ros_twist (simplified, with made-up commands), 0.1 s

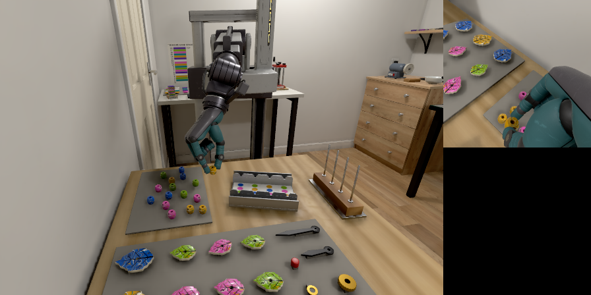R 760 -51 111, 26 29 -92, 50 -85 -13, 0, tips 16 37 121, 16 64 122, 7 32 71, -8 28 65, -17 31 57. Camera 1247 -14 372, -92 -3 -40, -2 100 -2

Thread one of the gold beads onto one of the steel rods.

twist: {linear: {x: -0.079, y: 0.207, z: 0.051}, angular: {x: -0.06, y: 0.04, z: -0.27}}
gripper: {position: 0.000}
thumb: {thumb_x: 0.000, thumb_y: 0.000, thumb_z: 0.000}
index: {index_x: 0.000, index_y: 0.000, index_z: 0.000}
middle: {middle_x: 0.000, middle_y: 0.000, middle_z: 0.000}
ring: {ring_x: 0.000, ring_y: 0.000, ring_z: 0.000}
little: {little_x: 0.000, little_y: 0.000, little_z: 0.000}
